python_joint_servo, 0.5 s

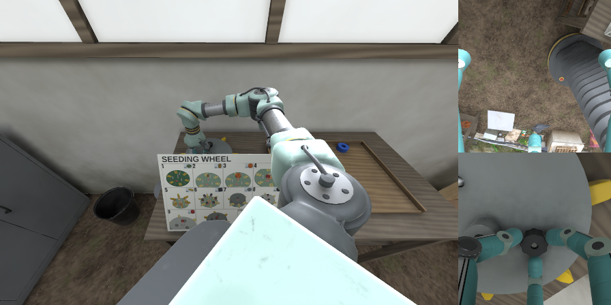R joints 81 53 -96 86 -122 91 135, 528 -361 888, 0 0 -100, 61 79 0, 32, tips 0 -24 146, 20 11 146, -22 13 147. L joints 117 35 -92 90 -114 129 -79, 496 190 1209, 0 0 -100, 0 -100 0, 142, tips 0 82 147, 71 -41 147, -71 -41 147. Torso joints 408. Base. Head -50 46. Camera 79 -63 1443, 44 -53 -72, -77 -64 0
right.servo_j([1.421, 0.919, -1.675, 1.508, -2.128, 1.595, 2.361])
right.gripper.move(0.032)
right.move_thumb(0.000, -0.024, 0.146)
right.move_index(0.020, 0.011, 0.146)
right.move_middle(-0.022, 0.013, 0.147)
left.servo_j([2.042, 0.612, -1.610, 1.578, -1.988, 2.249, -1.376])
left.gripper.move(0.142)
left.move_thumb(0.000, 0.082, 0.147)
left.move_index(0.071, -0.041, 0.147)
left.move_middle(-0.071, -0.041, 0.147)
torso.move(0.408)
base.move(0.000, 0.000, 0.000)
head.move(-0.873, 0.802)

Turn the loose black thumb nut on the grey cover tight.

right.servo_j([1.503, 0.909, -1.806, 1.504, -2.036, 1.516, 1.172])
right.gripper.move(0.034)
right.move_thumb(0.000, -0.025, 0.146)
right.move_index(0.022, 0.012, 0.147)
